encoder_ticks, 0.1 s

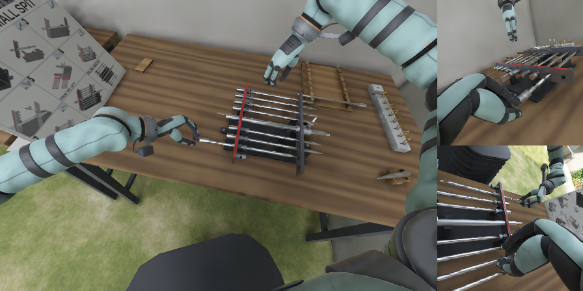R joints 78 74 -51 86 149 -108 -40, 530 -302 170, 11 -17 -98, -23 95 -19, 16, tips 12 25 104, 18 53 105, 4 54 105. L joints 63 46 -58 112 82 -41 42, 447 -43 72, -25 -52 -82, -67 70 -24, 3, tips 13 -32 105, 18 -47 105, 3 -47 105. Torso joints 183. Base. Camera 173 -21 486, 50 -17 -85, -25 -97 5
2933,2894,1467,3024,3748,817,1595,16,12,25,104,18,53,105,4,54,105,2759,2572,1388,3323,2979,1586,2528,3,13,-32,105,18,-47,105,3,-47,105,183,0,0,2048

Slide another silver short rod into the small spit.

2933,2894,1467,3024,3748,818,1595,16,12,25,104,18,53,105,4,54,105,2760,2569,1387,3322,2976,1585,2531,3,14,-32,105,17,-48,106,3,-47,105,183,0,0,2048
